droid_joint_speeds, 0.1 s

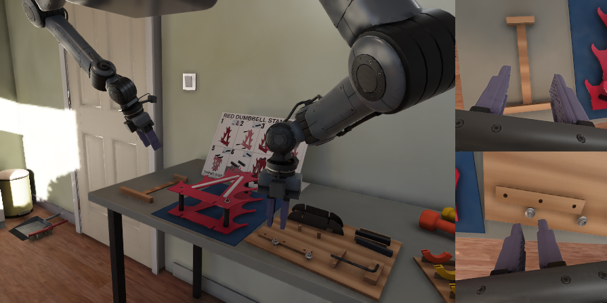R joints -17 41 -30 111 -54 -61 -99, 196 -237 74, 0 0 -100, 24 -97 0, 20. L joints 42 76 -111 127 7 -43 -104, 285 287 174, 45 -12 -88, -26 -97 0, 53. Torso joints 650. Base. Camera -415 -477 400, 82 52 -24, 54 -84 4

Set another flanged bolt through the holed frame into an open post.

[0.17, 0.09, -0.25, -0.04, 0.07, 0.05, -0.51, 0.78, 0.00, 0.00, 0.00, 0.00, 0.00, 0.00, 0.00, 0.43, 0.000, 0.000, 0.000, 0.00]
